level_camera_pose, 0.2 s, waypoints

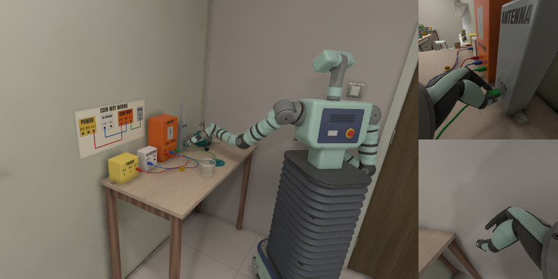R 626 500 1540, -76 50 42, 48 0 88, 17, tips 13 19 104, 13 60 105, 5 37 63. L -107 586 1515, -62 71 33, 47 0 88, 2, tips 12 -31 104, 13 -52 105, 5 -38 53. Base. Camera 641, 2 33 94, 100 -7 0
R656625635424550542548500588017t500500500i500500500m500500500 L473647629438571533547500588002t500500500i500500500m500500500 B500500500

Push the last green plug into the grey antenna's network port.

R656625635424550542548500588016 L472647630438571534548500588000t504475488i505527487
